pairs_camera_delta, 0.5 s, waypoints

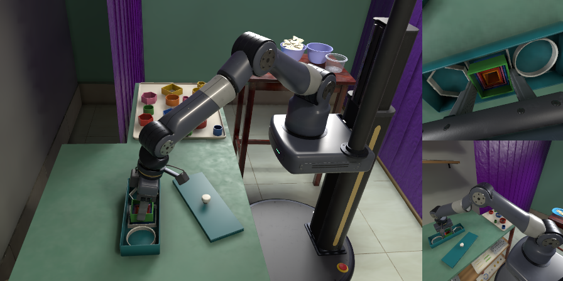R -185 178 987, -26 81 52, 11 56 -82, 57. Base. Camera 754, 6 -83 -56

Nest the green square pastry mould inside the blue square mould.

position x=+0 y=+10 z=+7 grip=-9 | base forward=+0 left=+0 turn_left=+0.0
